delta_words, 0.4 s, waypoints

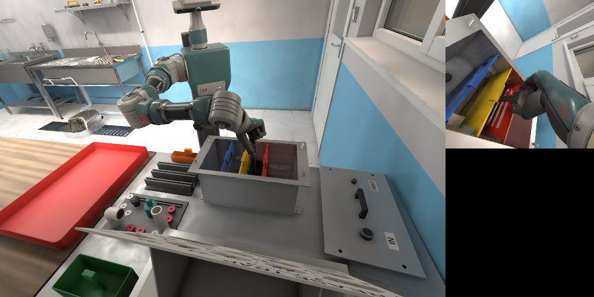R 68 398 541, 33 94 -8, 28 -2 96, 15, tips 16 26 124, 16 67 125, 7 45 63, -10 43 56, -22 42 51. Base. Camera 587, -5 58 81, 100 9 0

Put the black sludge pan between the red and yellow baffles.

R down 42 ccw 1 close 14t500501500i500499500m500500500r500500500l500500500 B500501500
